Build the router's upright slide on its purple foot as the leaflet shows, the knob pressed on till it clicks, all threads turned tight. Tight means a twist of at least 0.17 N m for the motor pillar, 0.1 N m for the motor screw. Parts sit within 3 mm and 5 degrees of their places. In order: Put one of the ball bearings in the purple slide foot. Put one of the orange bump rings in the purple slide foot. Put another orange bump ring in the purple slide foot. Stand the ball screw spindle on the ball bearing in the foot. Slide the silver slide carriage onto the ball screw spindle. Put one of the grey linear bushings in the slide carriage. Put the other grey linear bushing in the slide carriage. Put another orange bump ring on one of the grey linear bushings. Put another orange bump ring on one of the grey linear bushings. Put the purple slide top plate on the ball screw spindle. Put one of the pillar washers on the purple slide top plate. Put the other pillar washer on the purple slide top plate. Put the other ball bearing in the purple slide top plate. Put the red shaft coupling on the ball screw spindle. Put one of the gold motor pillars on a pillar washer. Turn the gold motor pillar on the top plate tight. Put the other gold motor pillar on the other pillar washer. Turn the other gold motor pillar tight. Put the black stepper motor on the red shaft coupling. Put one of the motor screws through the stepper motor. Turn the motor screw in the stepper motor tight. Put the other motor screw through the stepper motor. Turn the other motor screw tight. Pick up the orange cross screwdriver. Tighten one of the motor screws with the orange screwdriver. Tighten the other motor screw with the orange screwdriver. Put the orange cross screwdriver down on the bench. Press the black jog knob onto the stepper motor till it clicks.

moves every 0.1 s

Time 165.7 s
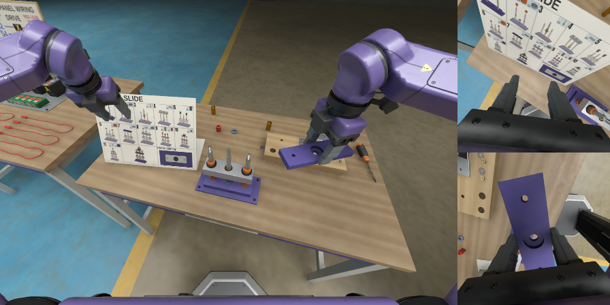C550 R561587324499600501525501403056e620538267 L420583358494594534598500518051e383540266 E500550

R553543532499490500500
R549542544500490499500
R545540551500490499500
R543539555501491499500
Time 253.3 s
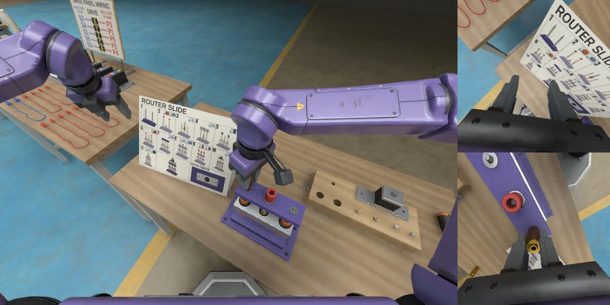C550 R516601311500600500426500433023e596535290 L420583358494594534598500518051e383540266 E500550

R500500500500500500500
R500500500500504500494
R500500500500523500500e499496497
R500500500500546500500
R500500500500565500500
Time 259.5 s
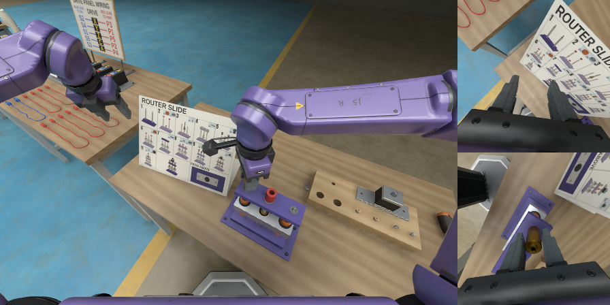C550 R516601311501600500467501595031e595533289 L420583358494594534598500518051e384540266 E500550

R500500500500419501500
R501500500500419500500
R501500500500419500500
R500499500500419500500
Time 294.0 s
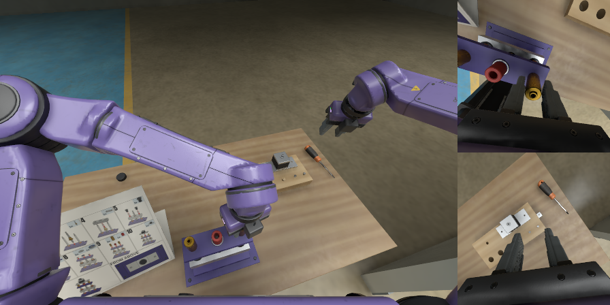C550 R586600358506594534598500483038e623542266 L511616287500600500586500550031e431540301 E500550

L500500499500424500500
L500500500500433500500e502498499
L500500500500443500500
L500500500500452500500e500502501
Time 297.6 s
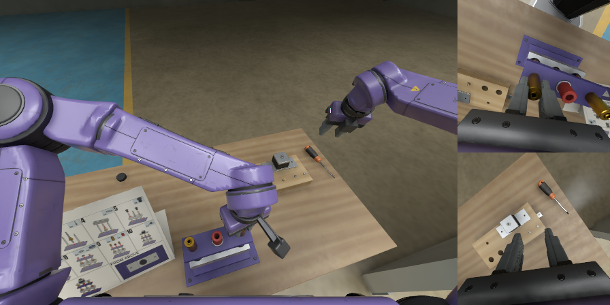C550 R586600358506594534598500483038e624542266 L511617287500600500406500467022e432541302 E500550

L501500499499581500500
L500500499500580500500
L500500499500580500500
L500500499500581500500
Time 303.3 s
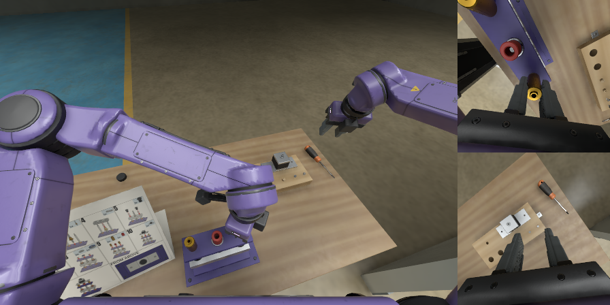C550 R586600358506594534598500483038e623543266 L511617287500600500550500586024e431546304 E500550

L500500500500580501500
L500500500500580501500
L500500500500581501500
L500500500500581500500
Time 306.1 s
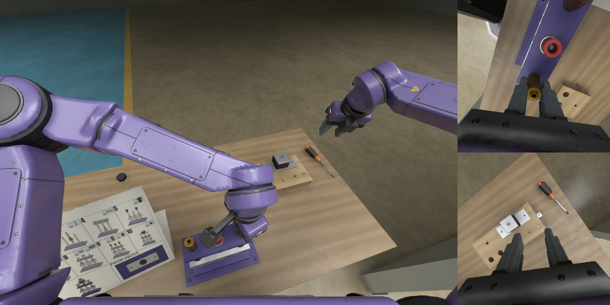C550 R586600358506594534598500483038e623543266 L511617287500600500452500588024e432540301 E500550

hold
L500500499500500500510
L500500499500500500507
hold
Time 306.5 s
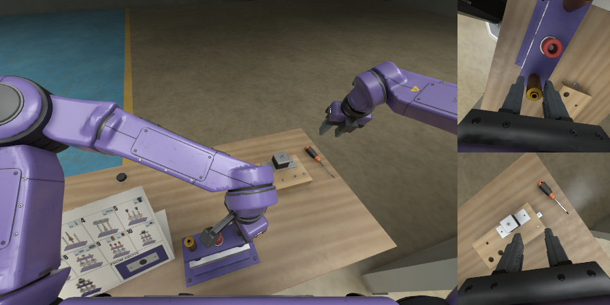C550 R586600358506594534598500483038e623543266 L511617286500600500452500588031e432540302 E500550

hold
L500500501500493500500
L500500500500472500500
L500500500500449500500
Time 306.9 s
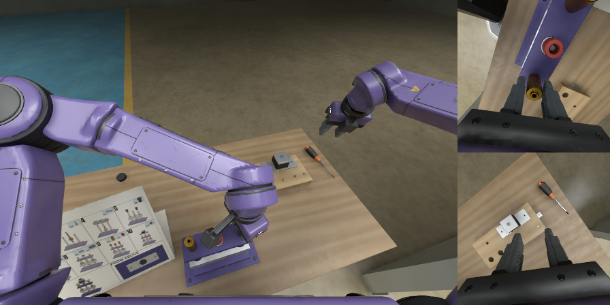C550 R586600358506594534598500483038e623543266 L511617287500600500446500584031e432540302 E500550

L500500500500432500500e500499499
L500500500500424500500
L500500500500421500500
L500500500500420500500
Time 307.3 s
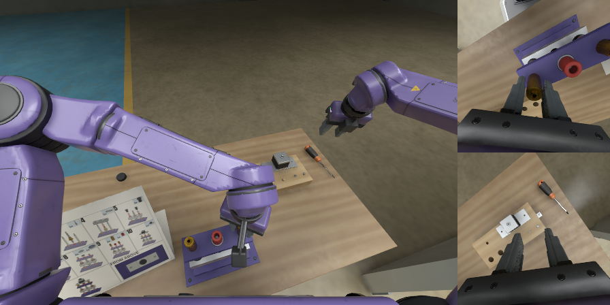C550 R586600358506594534598500483038e623542266 L511617287500600500404500528031e432540301 E500550

L500500500500420500500
L499500500500420500500
L499500500500419500500
L500500500501419500500
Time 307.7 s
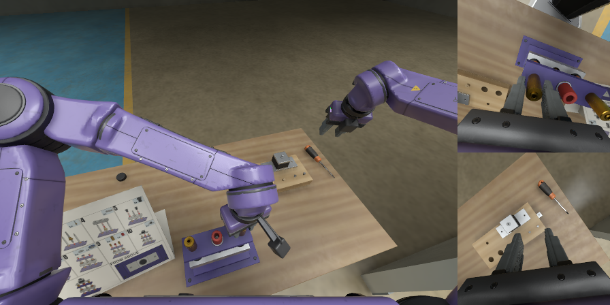C550 R586600358506594534598500483038e623542266 L511617287500600500414499448031e432541302 E500550

L500500500501419500500
L500500500501419500500
L500500500500419499500
L500500500500419499500
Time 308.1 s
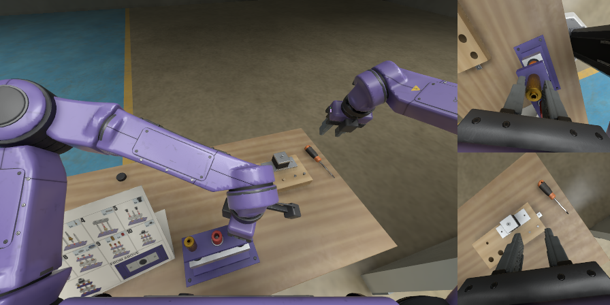C550 R586600358506594534598500483038e623542266 L511617287500600500481500402031e431541302 E500550

L500500500500420500500e498501501
L500499500500420500500
L500499499500420500500
L500500499500419500500
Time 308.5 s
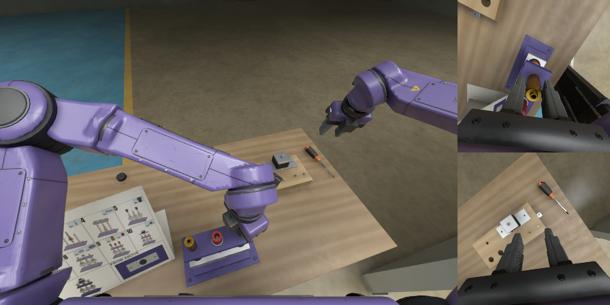C550 R586600358506594534598500483038e623542266 L511617287500600500551500414031e431542303 E500550

L500500499500419500500
L499500500500419500500
L499500500500419500500
L500500500500420500500
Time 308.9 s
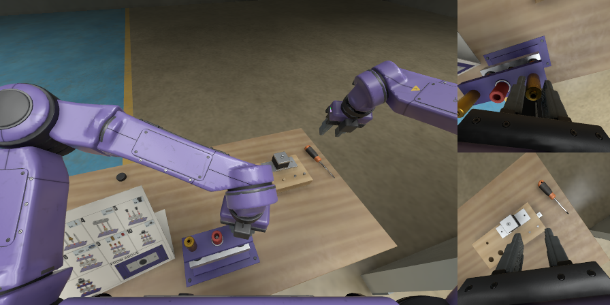C550 R586600358506594534598500483038e623542266 L511617287500600500600500490031e431544303 E500550

L500500500500420500500
L500500500500420500500
L500500500500419500500
L500500500500419500500
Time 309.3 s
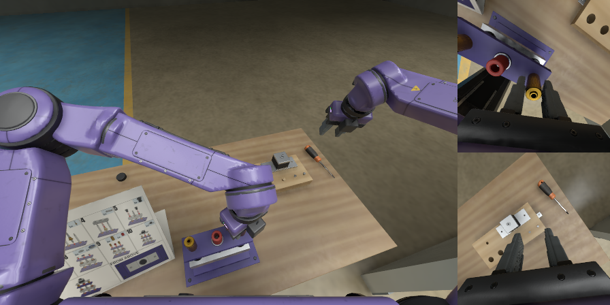C550 R586600358506594534598500483038e623542266 L511617287500600500574500567031e430545304 E500550

L500500500500419500500e501503501
L500500500500426500500
L500500500500447500500
hold
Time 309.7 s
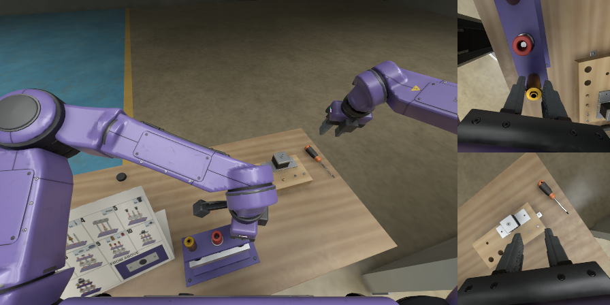C550 R586600358506594534598500483038e623542266 L511617287500600500506500600031e431546304 E500550

hold
L500500500500496500488
hold
hold
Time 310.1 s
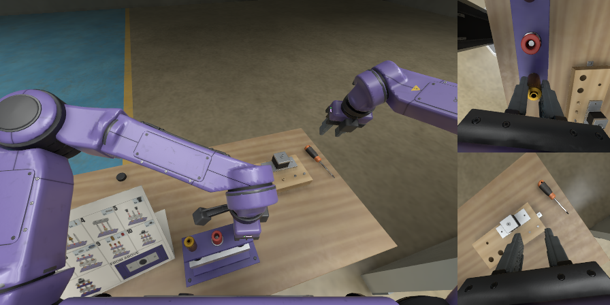C550 R586600358506594534598500483038e623542266 L511617287500600500495500600023e431546304 E500550

hold
L500500499500507500500
L500500499500527500493
L500500499500550500504
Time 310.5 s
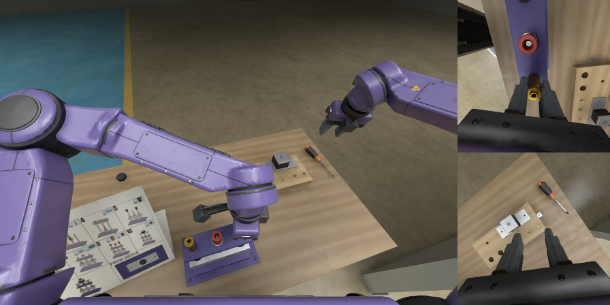C550 R586600358506594534598500483038e623542266 L511617287500600500507500600023e431546304 E500550

L500500500500568500500
L500500500500576500500
L500500500500579500500
L500500500500580500500
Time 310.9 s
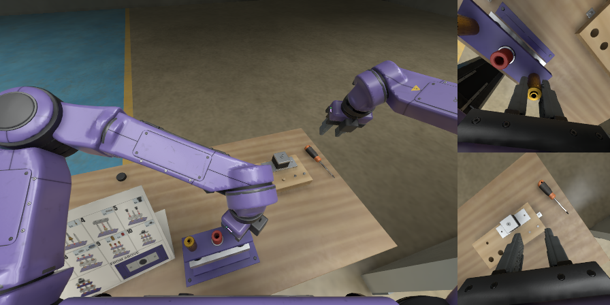C550 R586600358506594534598500483038e623542266 L511617287500600500567500574023e431545304 E500550

L500500500500581500500
L500500500500581500500
L500500500500581500500
L500500500500581500500
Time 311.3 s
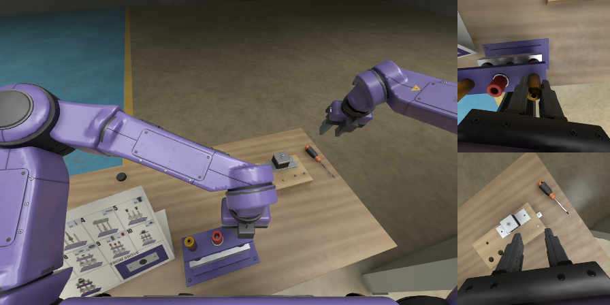C550 R586600358506594534598500483038e623542266 L511617287500600500599500490023e431544303 E500550

L500500500500580500500
L500500500500580500500
L501500500500580500500
L501500500500581500500
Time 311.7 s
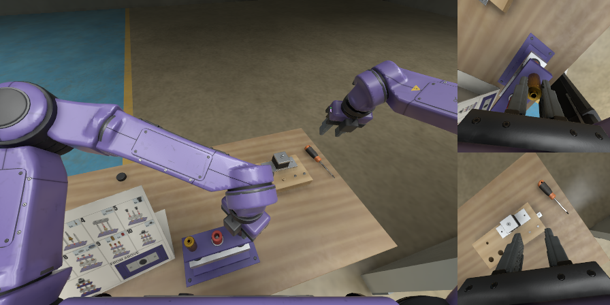C550 R586600358506594534598500483038e623542266 L511617287500600500560500420023e431542303 E500550

L501500500500581500500
L501500500500581500500
L501500500500581500500
L501500500500581500500
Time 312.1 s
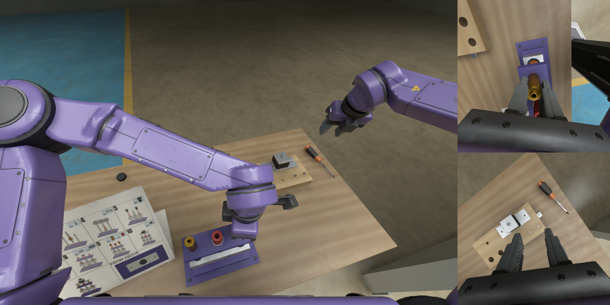C550 R586600358506594534598500483038e624542266 L511617287500600500481500402023e431541302 E500550

L501500500500581500500
L501500499500581500500
L501500499500581500500
L501500499500581500500
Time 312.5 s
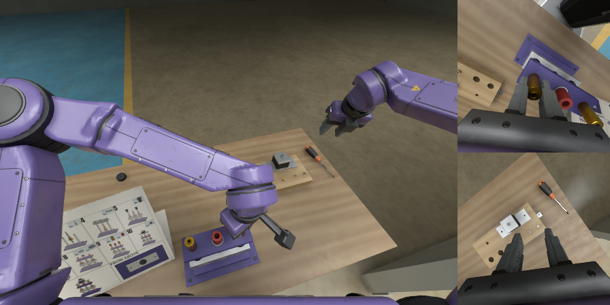C550 R586600358506594534598500483038e623542266 L511617287500600500414500448023e432541302 E500550

L501500499500581500500
L501500499500581500500
L501500499500581500500
L500500499500581500500
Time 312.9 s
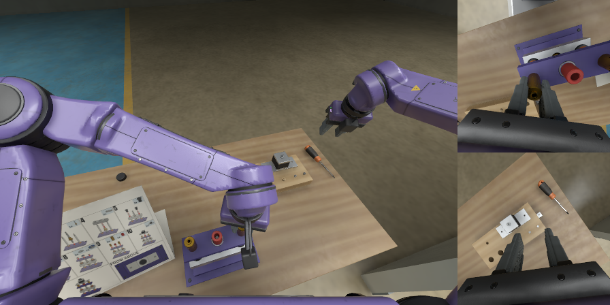C550 R586600358506594534598500483038e623542266 L511617287500600500404500529023e432540302 E500550

L500500499500580500500
L500500499500574500500
L500500499500553500500
hold
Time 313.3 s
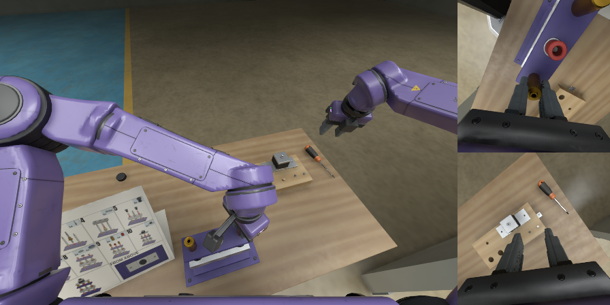C550 R586600358506594534598500483038e623542266 L511617287500600500446500584023e431540301 E500550

hold
hold
hold
hold
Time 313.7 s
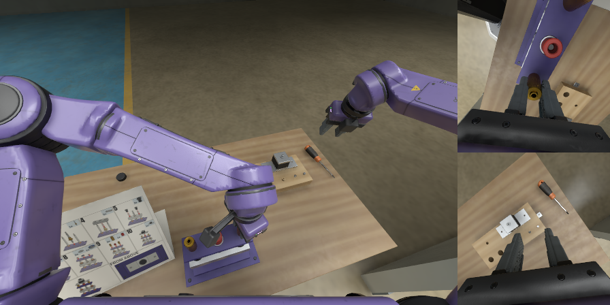C550 R586600358506594534598500483038e623542266 L511617287500600500452500588023e432540301 E500550

L500500499500500500510
L500500499500500500508
hold
hold
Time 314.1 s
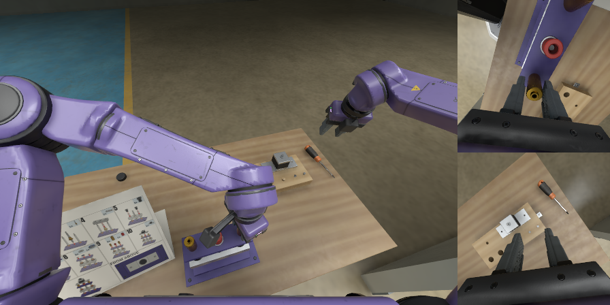C550 R586600358506594534598500483038e623542266 L511617287500600500452500588031e432540302 E500550

L500500500500494500500
L500500500500475500500
L500500500500454500500e501498499
L500500500500438500500
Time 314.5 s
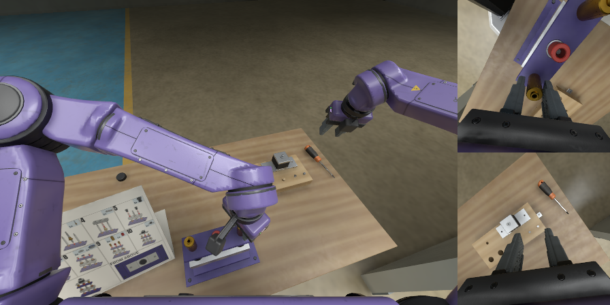C550 R586600358506594534598500483038e623542266 L511617286500600500431500572031e432540302 E500550

L499500500500430500500
L499500500500427500500
L499500500500425500500
L500500500500425500500
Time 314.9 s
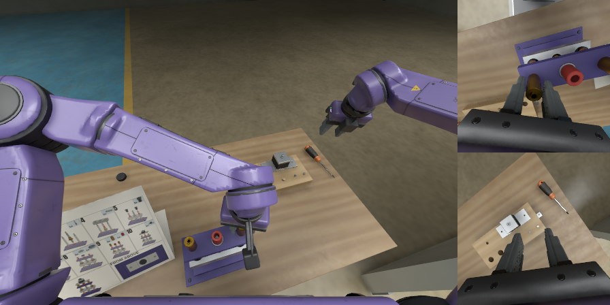C550 R586600358506594534598500483038e623542266 L511617287500600500400500506031e432540301 E500550

L500500500500425500500
L500500500500426500500
L500500500500426500500
L500500500500426500500
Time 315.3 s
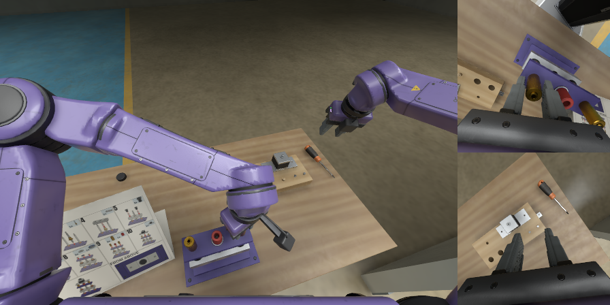C550 R586600358506594534598500483038e623542266 L511617287500600500424500435031e432541302 E500550

L500499500500425500500
L500499500501425500500
L500500500501425500500
L500500500501425500500e500500500
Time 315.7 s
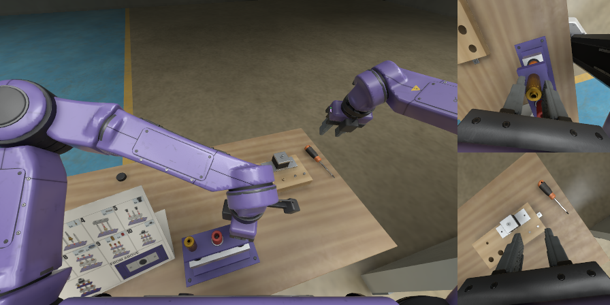C550 R586600358506594534598500483038e623542266 L511617287500600500491500400031e432542302 E500550

L500500500500426500500
L500500500500426499500
L500500500500426500500
L500500500500425500500
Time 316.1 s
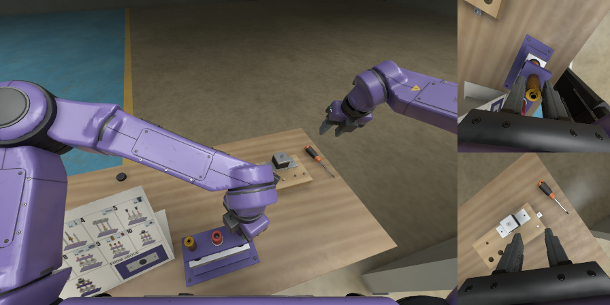C550 R586600358506594534598500483038e623542266 L511617287500600500563500422031e431542303 E500550

L500500500500425500500
L500500500501425500500
L500500499501425500500
L499500499500426500500
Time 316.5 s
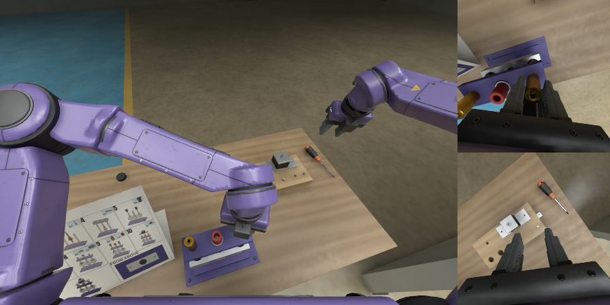C550 R586600358506594534598500483038e623542266 L511617287500600500599500488031e431543303 E500550

L499500499500432500500
L499500500500451500500
L500500500
L500500500500488500500
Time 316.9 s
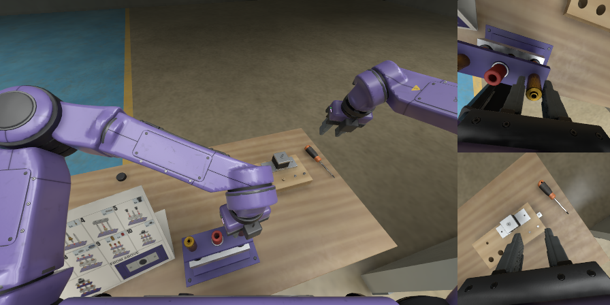C550 R586600358506594534598500483038e623542266 L511617287500600500592500538031e431544304 E500550

L501500500500496500484
hold
hold
hold
L500500500500506500500
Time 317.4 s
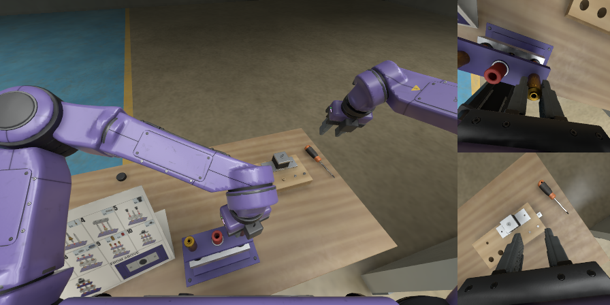C550 R586600358506594534598500483038e623542266 L511617287500600500592500540023e431545304 E500550

L500500500500525500500
L500500500500545500500
L500500500500561500500
L500500500500568500500
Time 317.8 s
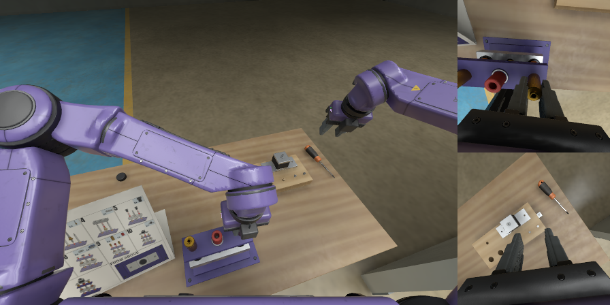C550 R586600358506594534598500483038e623542266 L511617287500600500600500507024e431544303 E500550

L500500500500571500500
L500500500500572500500
L500500500500573500500
L501500500500573500500
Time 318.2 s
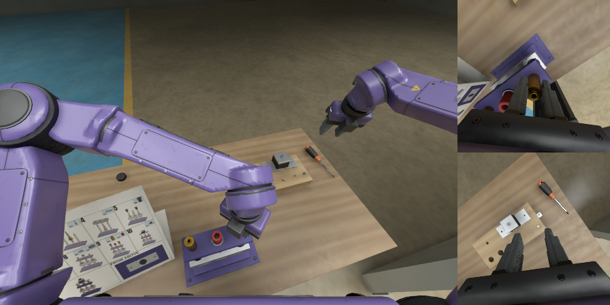C550 R586600358506594534598500483038e623542266 L511617287500600500579500438024e431543303 E500550

L501500500500573500500
L501500500500566500500
L501500500500547500500
L501500500500527500500
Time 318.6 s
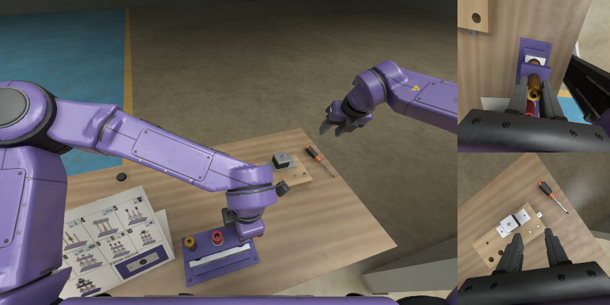C550 R586600358506594534598500483038e624542266 L511617287500600500521500402024e431542302 E500550

hold
hold
hold
hold
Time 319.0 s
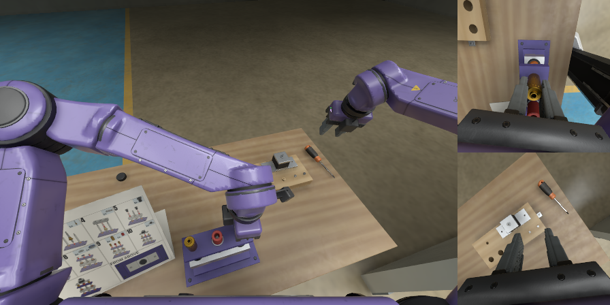C550 R586600358506594534598500483038e624542266 L511617287500600500511500401024e431542302 E500550

L501500500500512500500
L501500500500523500500
L501500500500534500500
L501499500500538500500
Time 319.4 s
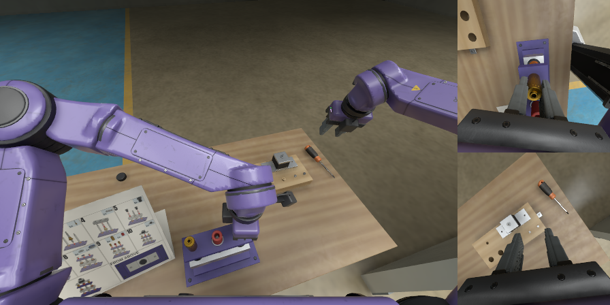C550 R586600358506594534598500483038e624542266 L511617287500600500494500400024e431542302 E500550

L501499500500540500500
L501499499500541500500
L501499500500541500500
L500498500500541500500
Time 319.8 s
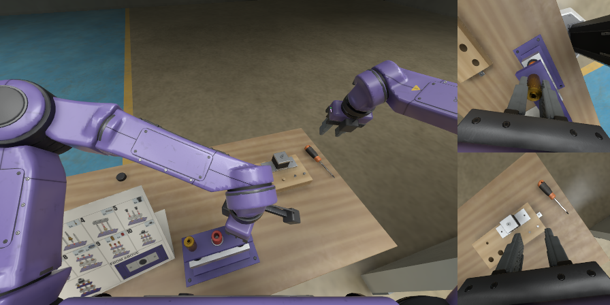C550 R586600358506594534598500483038e623542266 L511617287500600500455500411024e431541302 E500550

L500498500500541500500
L499498500500541500500
L500498500500541500490
L500499500500541500500
